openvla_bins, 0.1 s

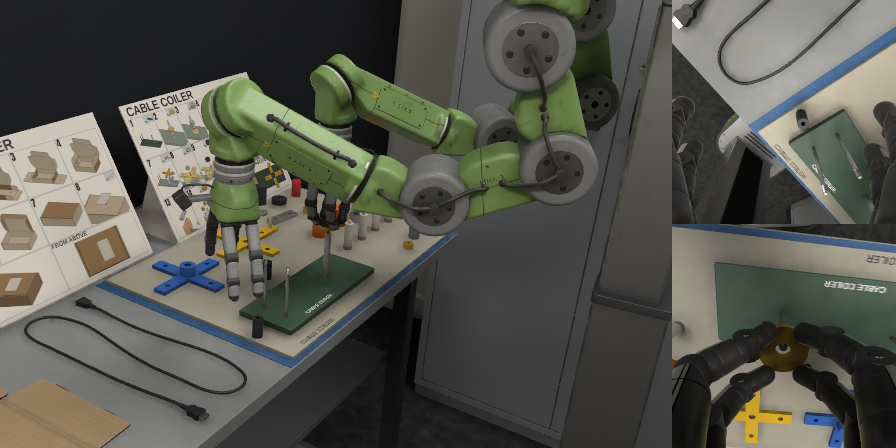R -12 -12 1467, -6 91 41, -41 35 -84, 10, tips 20 -12 146, 18 15 147, -18 14 146, -18 -15 147. L -159 68 1237, -7 91 41, -37 -41 84, 126, tips 18 74 147, 18 -74 147, -18 -74 147, -18 74 147. Base. Camera 737, 7 -91 -41

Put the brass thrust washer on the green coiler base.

128 130 129 128 128 128 0 128 128 128 128 128 128 128 128 128 128 128 128 128 128 128 128 128 128 255 128 128 128 128 128 128 128 128 128 128 128 128 128 128 128
